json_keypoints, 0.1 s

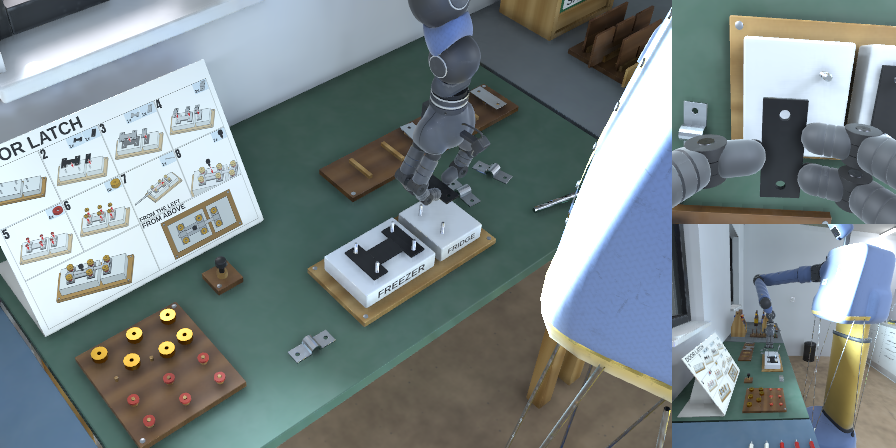R 464 -274 96, 1 0 -100, 35 94 0, 22, tips 0 -24 159, 15 21 160, -15 21 160. Base. Camera 48 766 1111, 36 -61 -71, -86 -52 1
{"arm": {"points": [462.9, -273.7, 216.1, 456.8, -293.7, 96.0, 471.4, -254.1, 96.1], "thumb": [0.0, -23.9, 158.7], "index": [15.2, 20.7, 160.5], "middle": [-15.2, 20.7, 160.4]}, "base": [0.0, 0.0, 0.000]}

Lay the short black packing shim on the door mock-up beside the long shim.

{"arm": {"points": [455.1, -244.0, 207.8, 450.7, -255.8, 87.7, 460.3, -230.3, 87.9], "thumb": [0.0, -16.1, 154.6], "index": [15.2, 14.7, 158.1], "middle": [-15.2, 14.8, 157.9]}}
